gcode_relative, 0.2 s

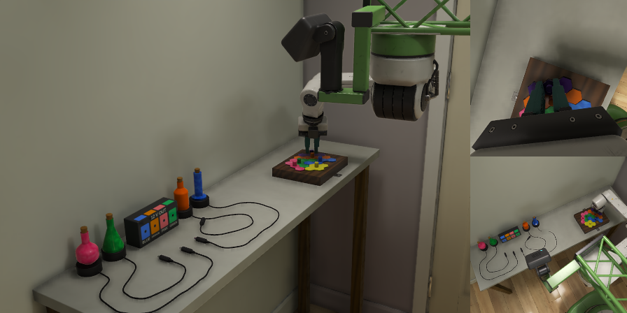R 678 -444 856, 12 -32 -94, -94 -35 0, 19. Base. Camera 142 1310 1484, 40 -85 -34, -91 -42 -4

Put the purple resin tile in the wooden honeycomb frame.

G91 G1 X-2.1 Y2.9 Z23.2 A0.0 B0.0 C0.0 S59.1
